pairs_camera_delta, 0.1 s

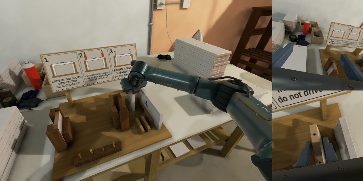R -31 0 693, -22 35 91, 93 -22 30, 27. L -434 28 250, -17 -30 94, 98 -13 14, 110. Base. Head -22 36. Camera 512, 0 -81 -58

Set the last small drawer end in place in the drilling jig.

R: position x=+0 y=+0 z=+0 rotation rx=+0.0 ry=+0.0 rz=+0.1 grip=-27 | L: position x=+0 y=+0 z=+0 | base forward=+0 left=+0 turn_left=+0.0 | head pan=+0.0 tilt=+0.1
